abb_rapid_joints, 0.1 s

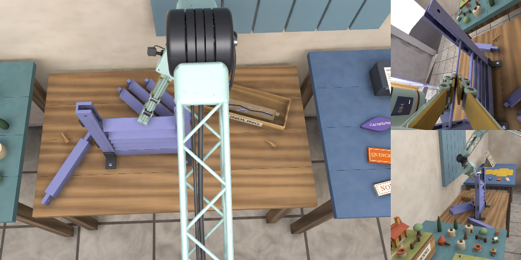R joints 11 60 83 30 84 86, 741 40 287, -53 61 -60, 68 -12 -72, 5. Torso joints 209. Camera 215 -14 1428, 36 -8 -93, -22 -98 0
MoveAbsJ [10.5,60.3,83.0,30.1,84.0,85.8], vmax, fine, tool0;
g_MoveTo 4.8;
Set_torso [209.1];

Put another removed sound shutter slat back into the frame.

MoveAbsJ [10.5,61.8,83.3,30.2,81.4,85.0], vmax, fine, tool0;
g_MoveTo 0.0;
